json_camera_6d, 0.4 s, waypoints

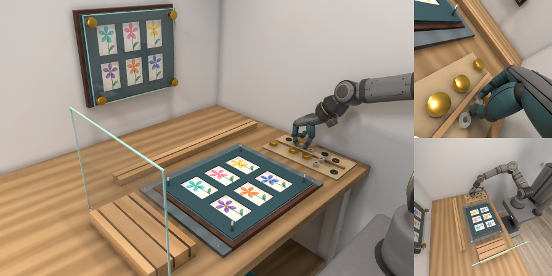R 289 20 1054, -3 89 45, -79 -30 54, 5, tips 13 26 104, 13 50 105, 5 37 60. Base. Camera 511, 2 -89 -45
{"arm": {"position": [0.289, 0.020, 1.054], "rotation": [-0.618, 0.344, -0.707, -0.786, -0.299, 0.541], "gripper": 0.005, "thumb": [0.013, 0.026, 0.104], "index": [0.013, 0.050, 0.105], "middle": [0.005, 0.037, 0.060]}, "base": [0.000, 0.000, 0.000]}

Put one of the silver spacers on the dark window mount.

{"arm": {"position": [0.277, 0.001, 1.034], "rotation": [-0.616, 0.297, -0.730, -0.786, -0.294, 0.544], "gripper": 0.000, "thumb": [0.014, 0.040, 0.100], "index": [0.015, 0.037, 0.100], "middle": [0.005, 0.037, 0.056]}, "base": [0.000, 0.000, 0.000]}
